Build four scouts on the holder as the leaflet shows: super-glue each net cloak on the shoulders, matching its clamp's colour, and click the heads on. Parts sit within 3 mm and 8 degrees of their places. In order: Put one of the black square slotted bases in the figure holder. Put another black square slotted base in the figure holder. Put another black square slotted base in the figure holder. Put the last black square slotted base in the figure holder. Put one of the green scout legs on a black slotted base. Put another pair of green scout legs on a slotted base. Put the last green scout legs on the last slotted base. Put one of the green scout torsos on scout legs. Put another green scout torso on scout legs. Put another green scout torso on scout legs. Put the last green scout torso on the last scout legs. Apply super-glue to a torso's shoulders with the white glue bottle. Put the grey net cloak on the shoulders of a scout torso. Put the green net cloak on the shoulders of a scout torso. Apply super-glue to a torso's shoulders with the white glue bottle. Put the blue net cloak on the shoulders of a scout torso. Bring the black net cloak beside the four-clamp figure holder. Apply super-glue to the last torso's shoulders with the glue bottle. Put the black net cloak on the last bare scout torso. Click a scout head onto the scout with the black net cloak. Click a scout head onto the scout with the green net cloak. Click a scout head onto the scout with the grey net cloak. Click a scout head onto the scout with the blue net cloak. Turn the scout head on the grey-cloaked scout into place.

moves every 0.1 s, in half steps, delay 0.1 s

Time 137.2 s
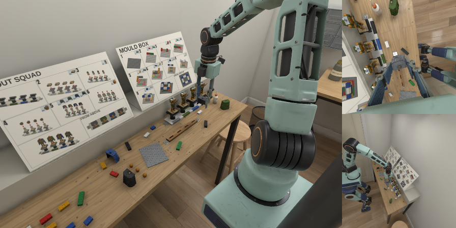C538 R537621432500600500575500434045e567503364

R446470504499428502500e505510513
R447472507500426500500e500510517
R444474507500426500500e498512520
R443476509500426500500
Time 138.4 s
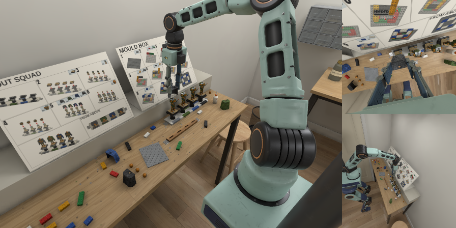C538 R501611437500600500569500573045e561514379

R502524501
R501512498500500500500
hold
R500500500
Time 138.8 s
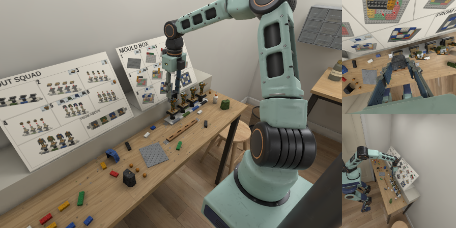C538 R501617437500600500569500573045e562516381

hold
R500504500
R499516502
R496530502
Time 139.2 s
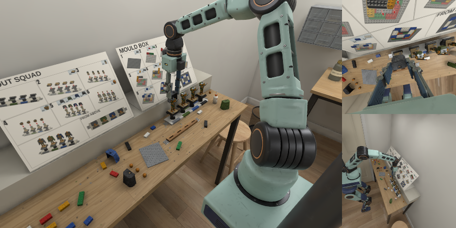C538 R501617437500600500569500573045e562516381

R498530503
R499522502
R500514500
R500512500
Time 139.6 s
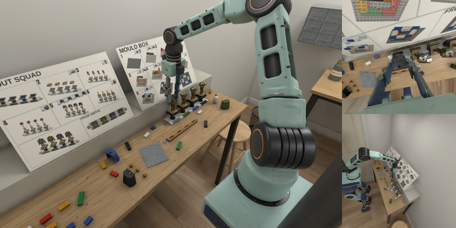C538 R501623438500600500569500573045e561518384

R500514500
R500518500
R500512500
hold
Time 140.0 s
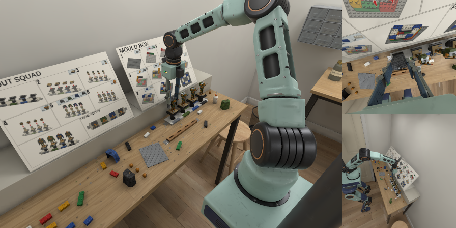C538 R501626438500600500569500573045e561519385

hold
R500504500
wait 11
R500498500
R500492500
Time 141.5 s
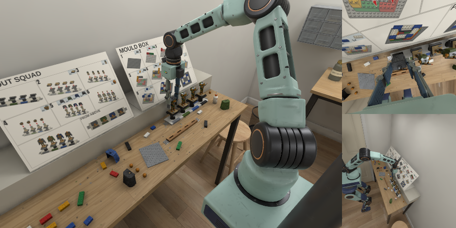C538 R501626438500600500569500573045e561519385

R500492500
hold
hold
hold
R500492500
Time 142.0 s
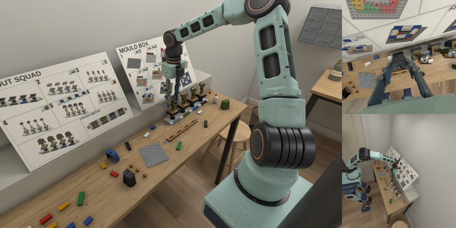C538 R501625438500600500569500573045e561519384

R500484500
R500466500
R500454500
R501466498
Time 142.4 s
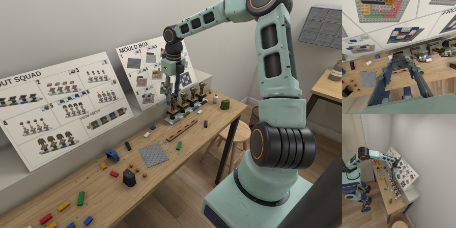C538 R501619438500600500569500573045e561517383

hold
R500500500
hold
R500504500
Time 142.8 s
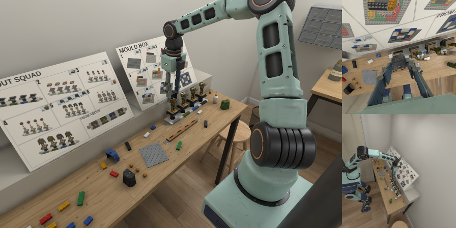C538 R501617438500600500569500573045e561516381

R500524500498498496500
R498544499496496495500e492526526
R497538500
R500520500
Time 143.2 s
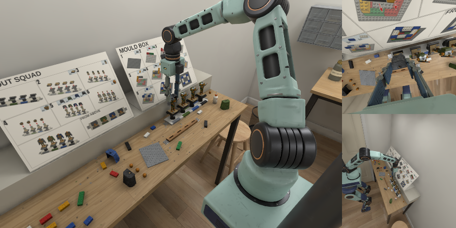C538 R501623437502600498567500574045e560519384

R501514498
R500518500
hold
R500504500
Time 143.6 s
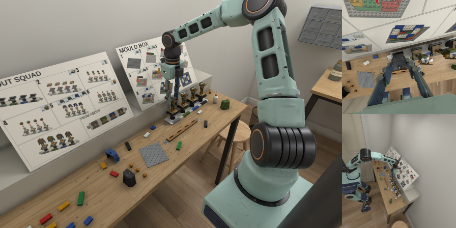C538 R501626438502600499567500574045e560520386

hold
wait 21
R500498500
R501492498
R500492500
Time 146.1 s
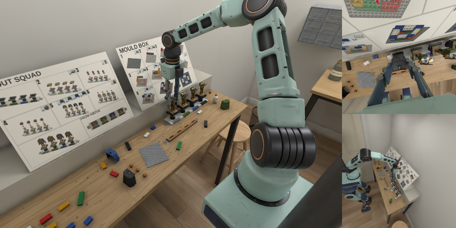C538 R501626437502600499567500574045e560520386

hold
hold
R500500500
hold
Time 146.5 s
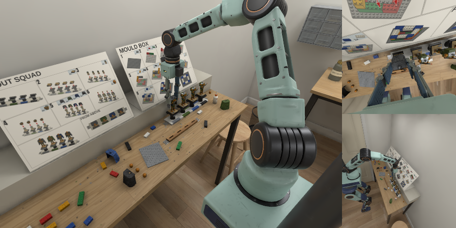C538 R501625437502600498567500574045e560520385

R500504500
R502508501
R500508500
R500506500500500500510
hold
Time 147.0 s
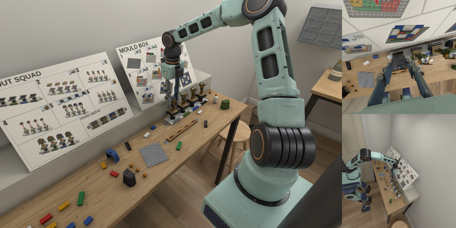C538 R501626438502600498567500574045e560520386

hold
R500502500
hold
hold
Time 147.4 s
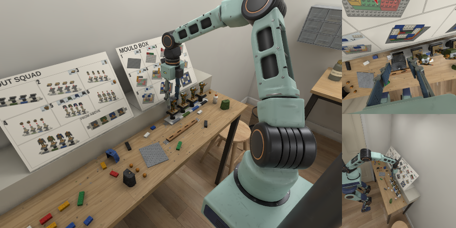C538 R501627438502600498567500574055e560520386

hold
R500490500
R500482500
R500472500
R504464501500496500506
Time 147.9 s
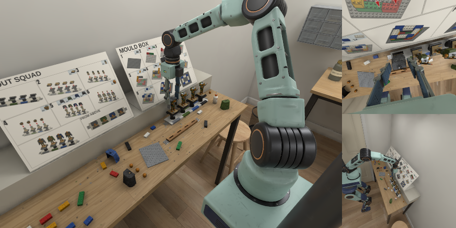C538 R501625437502600498567500574055e560520385

R525464503498484499500
R547470503500468500500
R567484505499448502500e556490490
R576498507499434502500e565500494
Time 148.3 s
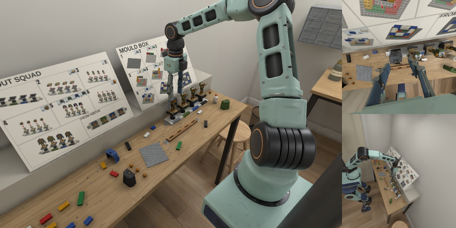C538 R506618438503600499558500582061e563516382

R578506510499428502500e564504496
R575508508499428502500e561506496
R576510509499428502500e561510496
R576514514499428502500e560516498
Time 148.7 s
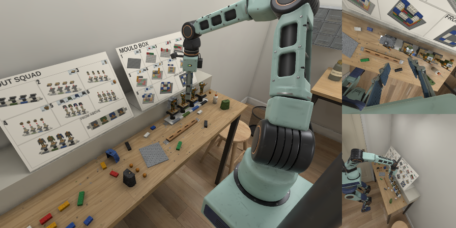C538 R522618439502600499509501600061e578516380

R575516515499428502500e559522500
R573516517500428500500e559524500
R571518520500428500500
R572520523500428500500
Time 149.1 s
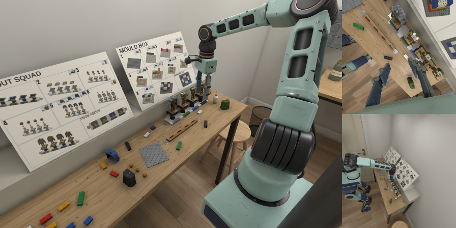C538 R539621443501600499456501590061e591521380

R573520529499426502500
R570520532500426503500
R565522536502428501500
R563522539502428501500e541550511
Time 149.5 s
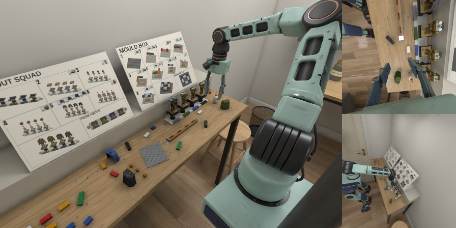C538 R552625447501600499419501559061e603528381

R561522542500428500500e537554514
R561526545502426501500e530554516
R556526546503428500500e523550516
R554528545503434500500
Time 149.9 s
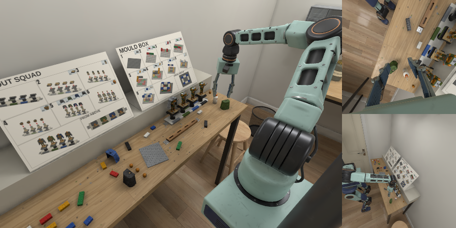C538 R566629456500600499400500508061e610540384

R543530540503454500500
R529528528501474498500
R512516514
hold
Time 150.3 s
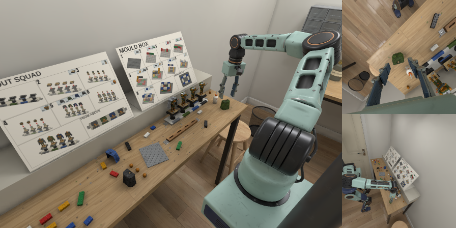C538 R577636465500600499406500466061e613549387

R502500501502500501500
hold
hold
R498514499
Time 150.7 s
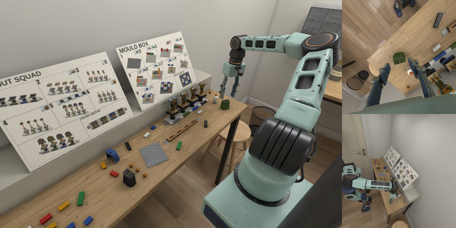C538 R578637466500600500406500465061e613549387

R498530499500498500500
R498538499
R498536499
R500526500
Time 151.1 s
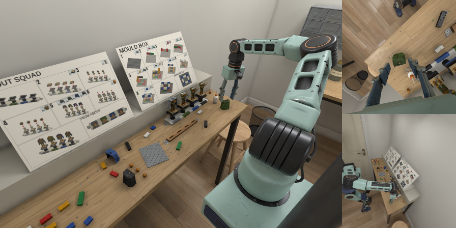C538 R577641466500600500407500464061e613552388

R500516500
R500508500
R500506500
hold
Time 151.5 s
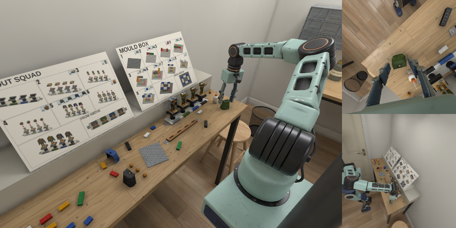C538 R577646466500600500407500464061e613553389

R500500500
R500498500501500498476
hold
R500500500500500500500
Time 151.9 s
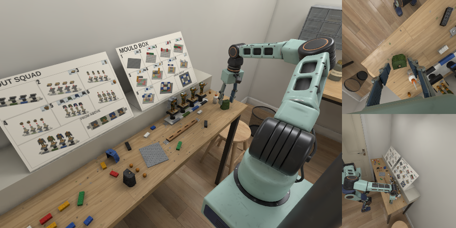C538 R577647466500600500407500464061e613553389

hold
hold
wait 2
R500500500500500500490
hold
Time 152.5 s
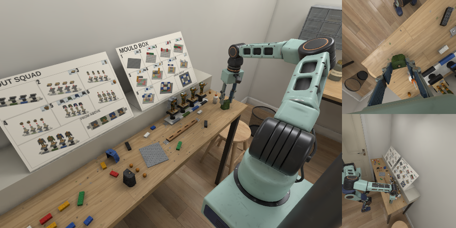C538 R577646466500600500407500464045e613553389

hold
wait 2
R498492499
R497482498500502500500e502496497
R490470490500512500500
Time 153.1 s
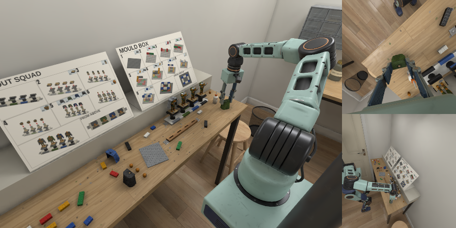C538 R577645466500600500407500464045e613553389

R481464482500524500500
R471458475498544499500
R463454469497564500500
R457454467497572500500e481450485
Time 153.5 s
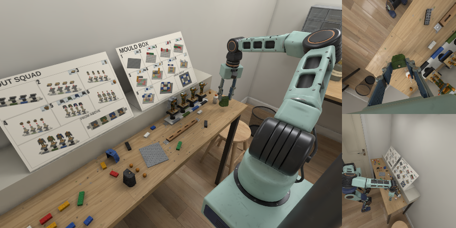C538 R573638462500600501402500482045e612547386

R456456469498572499500e480454486
R453458472498572499500
R451460476499572502500
R449462479499572502500
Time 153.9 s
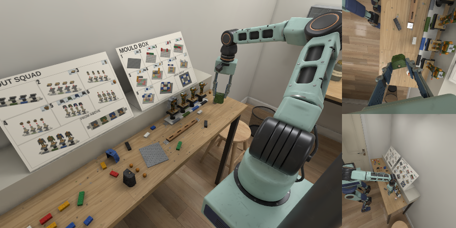C538 R562628455500600500409500543045e607536383

R448462481498572499500
R444462486498572499500e457466495
R442464489500572500500
R440466492499572502500
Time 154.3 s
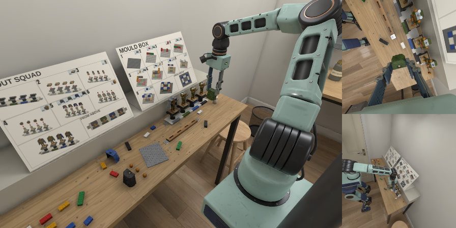C538 R551619451501600500445500583045e599526381

R440466495499572502500
R438468498500572500500
R436472497500572500500
R437474500500572500500e449488506
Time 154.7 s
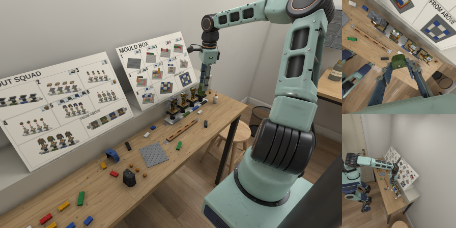C538 R538612450500600500496500600045e587520381

R437476503500572500500e450494509
R436480504499572502500e447496509
R434486503499570502500e447498509
R439500504500558500500e454506514
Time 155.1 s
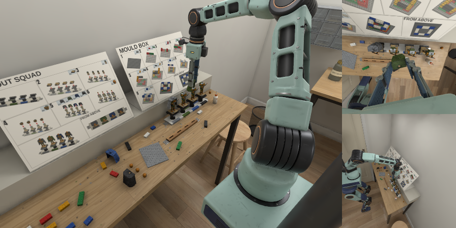C538 R524608451500600500549500587045e576518382

R449518503500540500500
R471532504500520500500
R489538502
R500532500
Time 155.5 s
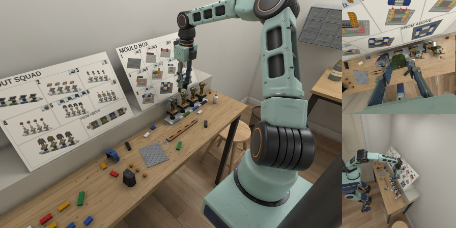C538 R515612452500600500569500573045e568520385

R503522500502500501500
R501512498
R500506500
hold
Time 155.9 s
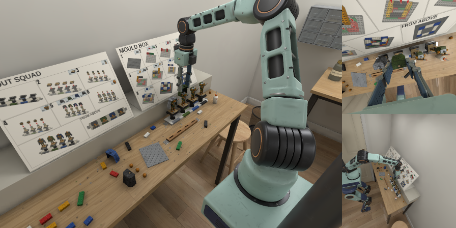C538 R515616452500600500569500573045e568521386

hold
R501516498
R503532500
R503532500
R500522500
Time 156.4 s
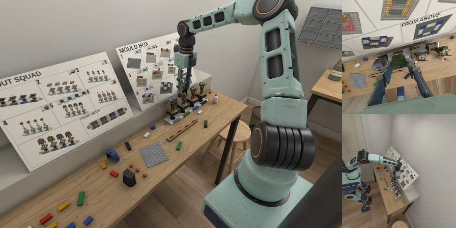C538 R515620452500600500569500573045e568522387

R498514499
R500512500
R500516500
R500518500
